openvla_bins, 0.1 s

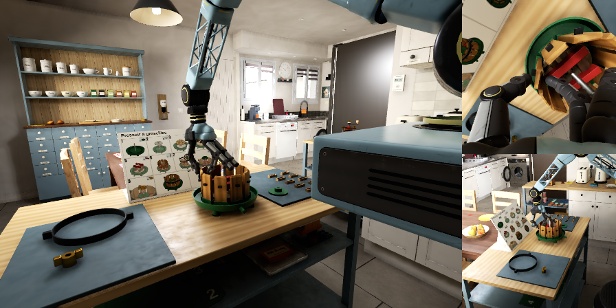R -106 56 903, 9 98 18, 93 -2 -37, 26, tips 0 -26 176, 30 122 159, 0 23 178, -30 125 157. Camera 360, -2 -98 -19

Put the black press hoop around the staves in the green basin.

131 128 128 127 131 130 43 128 128 128 128 128 128 128 128 128 128 128 128
